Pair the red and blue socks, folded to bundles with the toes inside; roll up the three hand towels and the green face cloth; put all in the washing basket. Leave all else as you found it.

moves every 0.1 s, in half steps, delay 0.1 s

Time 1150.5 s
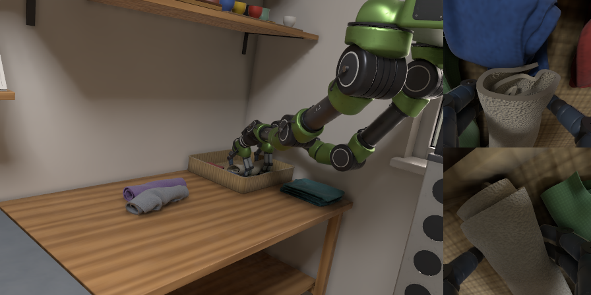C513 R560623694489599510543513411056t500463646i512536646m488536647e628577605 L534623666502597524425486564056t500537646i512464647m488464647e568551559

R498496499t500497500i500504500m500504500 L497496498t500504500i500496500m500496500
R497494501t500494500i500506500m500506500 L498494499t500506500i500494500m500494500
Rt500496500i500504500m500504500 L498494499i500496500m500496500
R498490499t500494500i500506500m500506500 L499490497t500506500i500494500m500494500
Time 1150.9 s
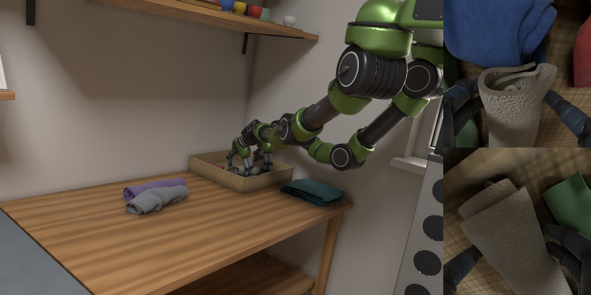C513 R560622695489599510543513411067t500457646i512541647m488541647e628576606 L534622666502597524425486564067t500543646i512459647m488459647e567550559

R499486497t500497500i500504500m500504500 L500484496t500504500i500496500m500496500
R501480498t500495500i500506500m500506500 L500480496t500505500i500494500m500494500
R502478497m500504500 L500478496
R502478497502500501500t500494500i500506500m500506500 L500480496502500501500t500505500i500494500m500494500
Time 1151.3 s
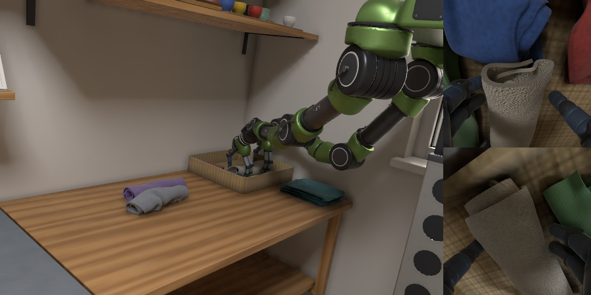C513 R560620695489599510543513411076t500453646i512546647m488546647e628576606 L534621666502597524425486564076t500547646i512454647m488454647e567551559

R499480497t500496500i500504500m500504500 L500478496t500504500
R499480497t500494500i500505500m500505500 L500478496t500506500i500495500m500495500
R499474497t500496500 L500474496501500503500t500504500
R502466497502500501500 L500466496
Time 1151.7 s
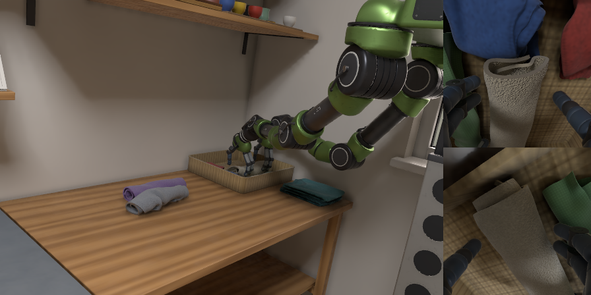C513 R560617695489599510543514411087t500447646i512551647m488551647e628576606 L533617666502597524425485564087t500553646i512448647m488448647e568553558

R503456495 L504458493
R504450493501500503500i500501500 L504450493
R504446493m500501500 L505446492502500501500
R504444493 L504444493
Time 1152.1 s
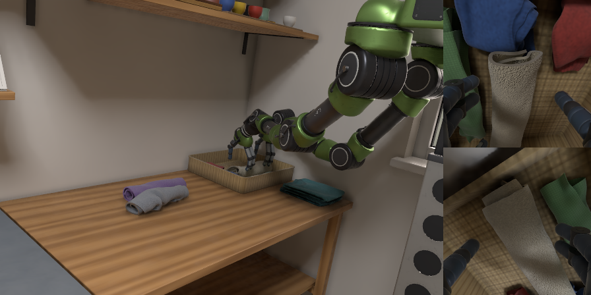C513 R560610694488599511542515411092t500445646i512554647m488553647e628576606 L534610666501597524425484564091t500555646i512446647m488446647e568555557

R503444495502500501500 L504444493
R504444493 L504444493502498501500
R504448493 L504446493
R503460495 L504462493
